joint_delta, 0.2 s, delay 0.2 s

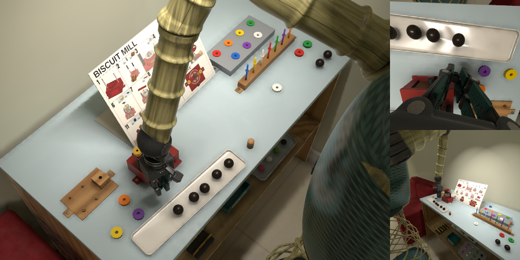R joints 120 -16 27 109 -60 -19 105, 592 106 875, 1 1 -100, 34 94 1, 15. Torso joints 791. Base. Camera 146 552 2062, 33 -46 -83, -81 -58 0

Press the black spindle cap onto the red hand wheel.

R566572570535543413449485 B500500500
